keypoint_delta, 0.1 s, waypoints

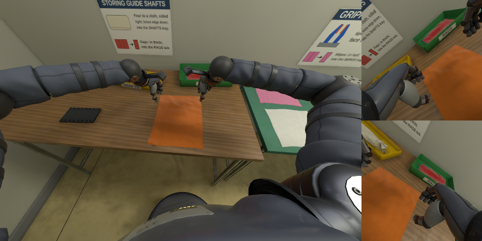R 100 391 466, -7 100 1, 3 0 100, 44, tips 15 17 124, 21 77 125, 4 76 125, -13 77 122, -27 79 110. L -116 406 476, 9 100 0, -20 2 -98, 43, tips 15 -18 124, 21 -76 126, 4 -76 125, -13 -76 122, -28 -78 110. Base. Head -15 52. Camera 1358, 0 79 61, 100 0 0

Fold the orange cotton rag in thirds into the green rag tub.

R500500500500500504500500495t500500500r500500500l500500500 L504500510500500492494502503t500500500i500500500m500501500r500500500l500501500 B499500500 E501499
